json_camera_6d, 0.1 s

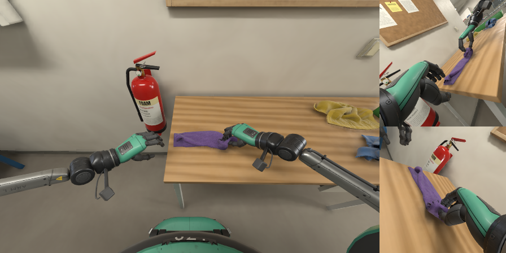R 168 65 542, -20 41 89, -60 -77 22, 5, tips 15 43 121, 20 62 125, 4 63 124, -13 60 122, -27 60 109. L -130 91 493, 47 23 85, -61 79 12, 44, tips 15 -18 124, 21 -77 125, 4 -76 125, -12 -77 121, -27 -78 109. Base. Head 0 43. Camera 1316, 0 -66 -75
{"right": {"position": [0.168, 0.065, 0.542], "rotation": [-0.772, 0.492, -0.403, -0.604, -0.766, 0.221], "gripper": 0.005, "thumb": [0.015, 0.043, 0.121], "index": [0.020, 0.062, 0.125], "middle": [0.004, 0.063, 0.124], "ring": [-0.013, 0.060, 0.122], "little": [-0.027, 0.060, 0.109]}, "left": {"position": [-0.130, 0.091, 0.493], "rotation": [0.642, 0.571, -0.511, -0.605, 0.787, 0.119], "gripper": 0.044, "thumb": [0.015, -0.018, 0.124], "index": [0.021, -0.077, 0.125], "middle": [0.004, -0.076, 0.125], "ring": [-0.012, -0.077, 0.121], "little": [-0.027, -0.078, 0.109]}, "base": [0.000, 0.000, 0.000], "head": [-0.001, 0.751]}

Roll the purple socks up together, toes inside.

{"right": {"position": [0.164, 0.056, 0.539], "rotation": [-0.747, 0.513, -0.422, -0.653, -0.686, 0.321], "gripper": 0.000, "thumb": [0.017, 0.051, 0.118], "index": [0.020, 0.053, 0.122], "middle": [0.004, 0.061, 0.123], "ring": [-0.013, 0.059, 0.122], "little": [-0.027, 0.060, 0.109]}, "left": {"position": [-0.130, 0.091, 0.493], "rotation": [0.642, 0.571, -0.512, -0.605, 0.787, 0.119], "gripper": 0.044, "thumb": [0.015, -0.017, 0.125], "index": [0.021, -0.077, 0.125], "middle": [0.004, -0.076, 0.125], "ring": [-0.012, -0.077, 0.121], "little": [-0.027, -0.078, 0.109]}, "base": [0.000, 0.000, 0.000], "head": [-0.001, 0.751]}
